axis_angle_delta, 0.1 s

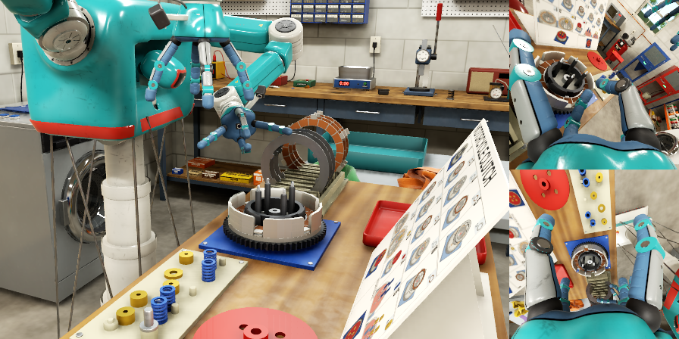R 382 -405 1150, -1 0 -100, -50 87 1, 126, tips 0 -73 123, 72 0 123, 0 72 123, -72 0 123. L 371 -131 1021, 49 -85 -21, -1 -24 97, 11, tips 0 13 123, 93 0 111, 0 -12 123, -95 0 110. Base. Camera 657 -1074 1242, -26 92 -28, 96 28 2

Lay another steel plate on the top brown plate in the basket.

right position: 0.0 0.0 0.0
left position: 0.7 1.1 1.4; rotation: 0.29 0.06 -0.96 13.6; gripper: 1.2; thumb: 0.0 0.0 0.0; index: 0.3 0.0 -0.2; middle: 0.0 -0.1 0.0; ring: -0.1 0.0 -0.1
base: 0.0 0.0 0.0
